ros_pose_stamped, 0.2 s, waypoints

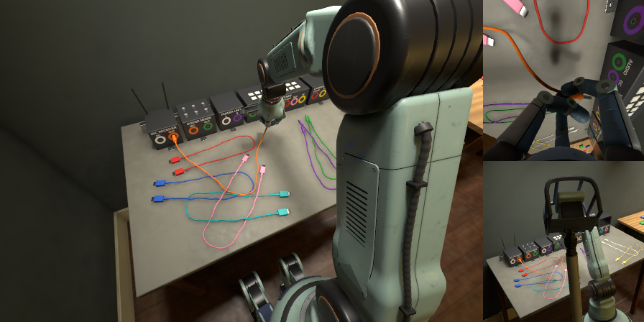R 511 -135 95, 20 -16 -97, 77 -59 25, 13, tips 0 28 102, 8 0 128, -8 0 128. Base. Camera 48 180 589, 56 -25 -79, -41 -91 0
pose: {position: {x: 0.5106, y: -0.1349, z: 0.0951}, orientation: {x: 0.889, y: 0.440, z: 0.056, w: 0.115}}
gripper: {position: 0.0132}
thumb: {thumb_x: 0.0000, thumb_y: 0.0282, thumb_z: 0.1017}
index: {index_x: 0.0079, index_y: 0.0004, index_z: 0.1284}
middle: {middle_x: -0.0077, middle_y: 0.0002, middle_z: 0.1284}
base: {forward: 0.0000, left: 0.0000, turn_left: 0.000}

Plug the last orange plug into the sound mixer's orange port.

pose: {position: {x: 0.5148, y: -0.0715, z: 0.0953}, orientation: {x: 0.853, y: 0.505, z: 0.069, w: 0.113}}
gripper: {position: 0.0167}
thumb: {thumb_x: 0.0000, thumb_y: 0.0281, thumb_z: 0.1022}
index: {index_x: -0.0103, index_y: -0.0004, index_z: 0.1142}
middle: {middle_x: 0.0104, middle_y: -0.0006, middle_z: 0.1143}
base: {forward: 0.0001, left: 0.0000, turn_left: 0.000}
